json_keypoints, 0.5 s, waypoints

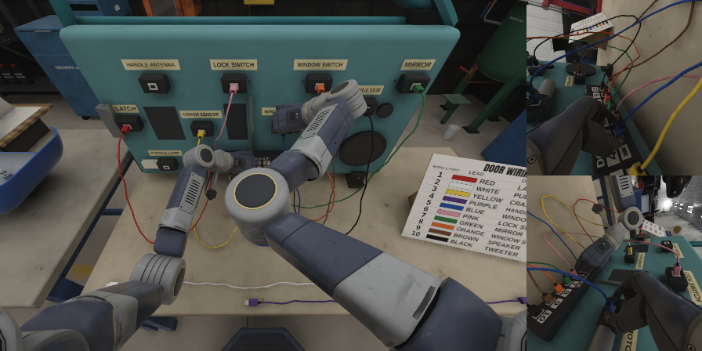R 655 -62 310, 68 0 -74, -4 100 -4, 9, tips 16 31 125, 16 65 126, 7 45 63, -10 43 56, -22 42 51. L 659 58 136, 66 -4 -75, 6 100 0, 7, tips 17 -33 124, 18 -63 125, 7 -45 63, -10 -43 56, -21 -42 51. Base. Head 0 48. Camera 114 1 709, 67 0 -75, 0 -100 0
{"right": {"points": [574.1, -62.5, 398.0, 655.8, -76.8, 310.1, 654.5, -48.1, 309.0], "thumb": [16.2, 31.0, 124.7], "index": [15.8, 64.8, 125.8], "middle": [6.9, 44.6, 62.6], "ring": [-10.1, 43.3, 55.7], "little": [-21.9, 41.9, 50.8]}, "left": {"points": [579.6, 62.3, 225.5, 659.7, 71.2, 135.7, 658.2, 44.8, 135.6], "thumb": [16.6, -32.6, 124.1], "index": [17.8, -63.4, 125.5], "middle": [6.8, -44.8, 62.6], "ring": [-9.9, -43.1, 56.2], "little": [-21.4, -41.8, 51.3]}, "base": [0.0, 0.0, 0.000], "head": [0.001, 0.838]}

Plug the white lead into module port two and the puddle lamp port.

{"right": {"points": [516.9, -63.0, 418.6, 598.7, -78.7, 330.8, 597.4, -47.0, 329.6], "thumb": [15.2, 28.0, 124.7], "index": [14.8, 64.8, 125.8], "middle": [5.9, 44.2, 69.9], "ring": [-10.0, 39.0, 62.2], "little": [-20.9, 39.7, 58.6]}, "left": {"points": [522.8, 62.7, 245.9, 603.0, 72.2, 156.1, 601.4, 44.7, 156.0], "thumb": [15.5, -29.9, 123.9], "index": [16.0, -62.2, 124.6], "middle": [6.9, -43.8, 67.6], "ring": [-9.9, -43.1, 59.2], "little": [-21.4, -39.8, 55.3]}, "base": [0.2, 0.0, 0.000], "head": [0.004, 0.837]}
